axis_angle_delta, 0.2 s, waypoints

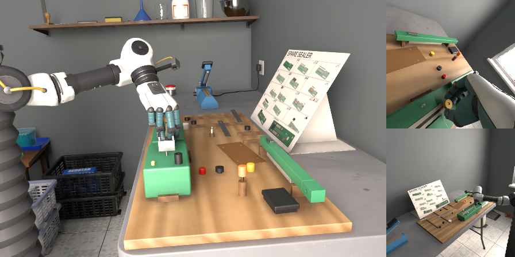R 435 -337 88, 0 0 -100, -6 -100 0, 13, tips 10 32 124, 24 62 126, 5 58 124, -10 42 56, -21 41 51. Base. Camera 29 -969 315, 59 76 -27, 78 -62 -5

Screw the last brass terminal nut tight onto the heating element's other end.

position: 0.1 -0.1 0.0; rotation: 0.01 -0.02 1.00 29.0; gripper: 2.6; thumb: 0.4 -0.6 0.0; index: 0.0 0.7 0.0; middle: 0.1 1.0 0.1; ring: 0.0 -0.1 0.4; little: 0.0 -0.1 0.3
base: 0.0 0.0 0.0
